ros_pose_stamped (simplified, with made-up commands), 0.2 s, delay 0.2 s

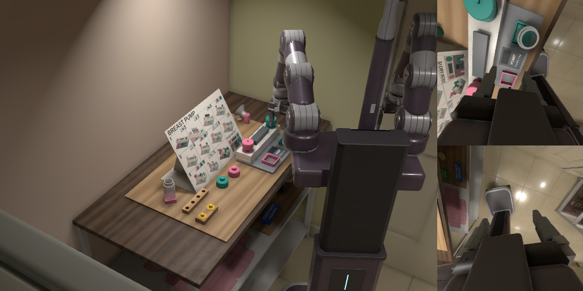R 288 -199 1140, 0 0 -100, 0 -100 0, 94. L 468 236 1013, 1 0 -100, -39 -92 0, 57. Base. Camera -1429 407 2250, 81 4 -58, 5 -100 0
right_pose: {position: {x: 0.2884, y: -0.1993, z: 1.1397}, orientation: {x: -1.000, y: 0.000, z: 0.001, w: 0.001}}
right_gripper: {position: 0.0940}
left_pose: {position: {x: 0.4681, y: 0.2358, z: 1.0128}, orientation: {x: 0.980, y: -0.198, z: 0.007, w: 0.001}}
left_gripper: {position: 0.0567}
base: {forward: 0.0000, left: 0.0000, turn_left: 0.000}

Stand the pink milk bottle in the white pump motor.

right_pose: {position: {x: 0.2886, y: -0.1990, z: 1.1398}, orientation: {x: -1.000, y: 0.000, z: 0.000, w: 0.000}}
left_pose: {position: {x: 0.3972, y: 0.3070, z: 1.0158}, orientation: {x: 0.990, y: -0.138, z: 0.005, w: 0.000}}
left_gripper: {position: 0.0633}
base: {forward: 0.0001, left: 0.0000, turn_left: 0.000}
